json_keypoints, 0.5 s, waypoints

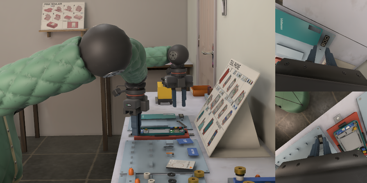R 532 267 863, 0 0 -100, 18 98 0, 13. L 639 605 889, 2 -4 -100, 92 38 0, 28. Camera 856 -1072 1269, -23 96 -19, 97 23 -3
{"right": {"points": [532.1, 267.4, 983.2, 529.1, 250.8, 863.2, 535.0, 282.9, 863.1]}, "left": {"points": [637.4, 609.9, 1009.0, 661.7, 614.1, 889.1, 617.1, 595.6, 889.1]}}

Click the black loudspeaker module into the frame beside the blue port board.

{"right": {"points": [537.4, 289.0, 985.1, 530.4, 277.1, 865.1, 544.7, 300.2, 865.1]}, "left": {"points": [637.4, 609.8, 1009.0, 661.7, 614.0, 889.2, 617.1, 595.5, 889.2]}}
